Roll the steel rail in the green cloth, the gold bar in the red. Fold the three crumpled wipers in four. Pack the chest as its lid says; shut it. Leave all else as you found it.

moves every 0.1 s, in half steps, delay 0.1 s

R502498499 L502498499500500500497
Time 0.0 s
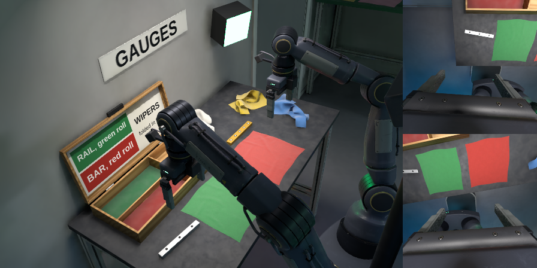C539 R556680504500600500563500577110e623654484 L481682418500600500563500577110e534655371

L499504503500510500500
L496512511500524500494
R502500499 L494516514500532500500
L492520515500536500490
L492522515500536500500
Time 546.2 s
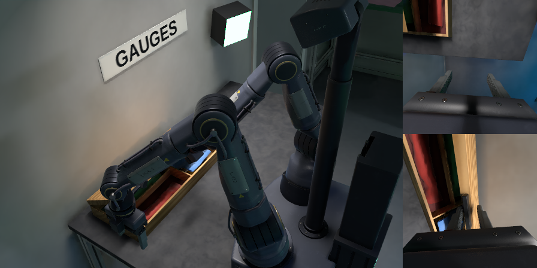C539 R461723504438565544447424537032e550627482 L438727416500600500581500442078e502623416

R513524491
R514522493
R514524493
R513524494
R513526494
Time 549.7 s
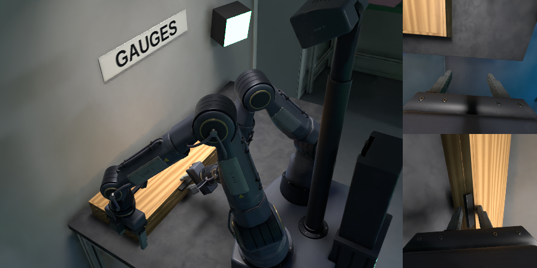C539 R471753497437564544447423537032e531640471 L438727416500600500581500442078e502623416

hold
R509494496500500500507
R516486492500500500521
R522478487499500498500
R527474482496500497529
R529470481496500496500
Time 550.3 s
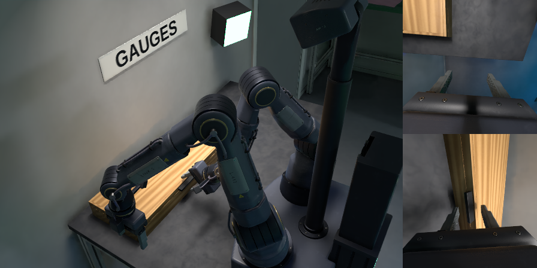C539 R473751495438565544447424537049e534638471 L438727416500600500581500442078e502623416

R530470485495500494506
R530468489494500492500
R531470496495502489504
R530470503494502487500
R534470505491500487504
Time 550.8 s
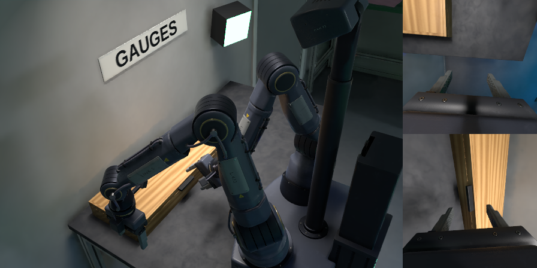C539 R482742492443572541441430541073e546630473 L438727416500600500581500442078e502623416

R536470509488500486500
R535472512488500486500
R533474513491500487500
R533476517491500487503
R529480517491500487500
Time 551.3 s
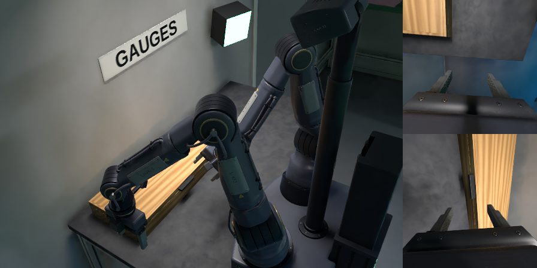C539 R490735494453582533433442547080e560623487 L438727417500600500581500442078e502623416

R525482519491500487500
R514488511
hold
R502498499500500500500
hold
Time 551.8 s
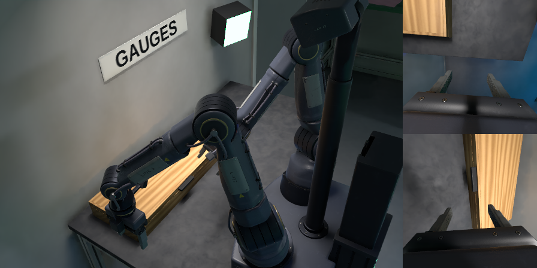C539 R494732497459587529430450550080e566621497 L438727417500600500581500442078e502623416

hold
R503500501
hold
hold
hold
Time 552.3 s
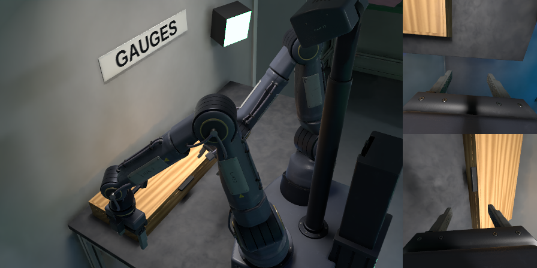C539 R494732497459587529429450550080e566621497 L438727417500600500581500442078e502623416

hold
hold
hold
hold
hold
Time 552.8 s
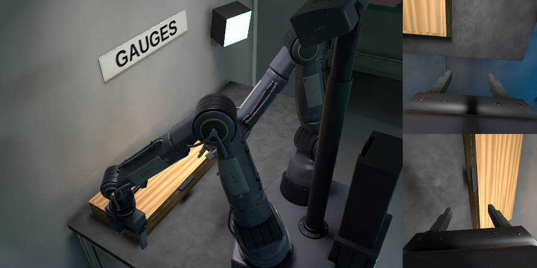C539 R494732497459587529429450550080e566621497 L438727417500600500581500442078e502623416

done
